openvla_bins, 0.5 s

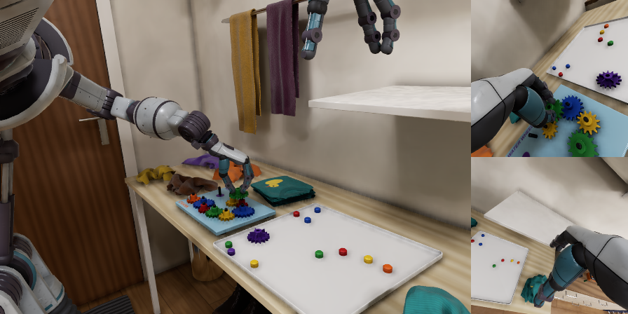R 182 -183 581, 8 96 27, 92 -18 35, 119, tips 21 -14 152, 30 130 154, 6 130 155. L 6 104 1199, 11 96 27, -99 13 -6, 12, tips 22 -42 152, 33 -75 154, 9 -75 154. Camera 518, -8 -96 -26

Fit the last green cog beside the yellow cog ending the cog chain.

128 128 128 128 128 128 255 128 128 128 128 128 128 128 128 128 109 112 194 129 134 129 0 128 128 128 128 128 128 128 128 128
